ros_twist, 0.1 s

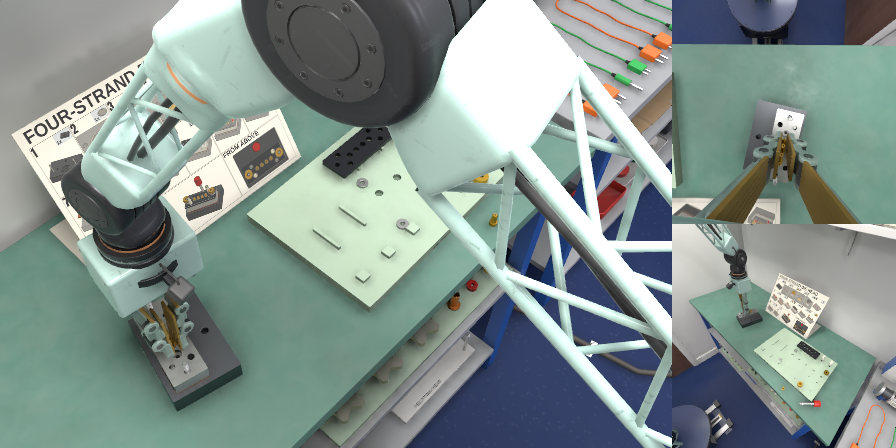R 827 154 89, 0 0 -100, 13 99 0, 8. Camera 294 377 1041, 42 -44 -79, -72 -69 0

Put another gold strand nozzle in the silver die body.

twist: {linear: {x: 0.000, y: 0.000, z: 0.000}, angular: {x: 0.00, y: 0.00, z: -0.04}}
gripper: {position: 0.019}
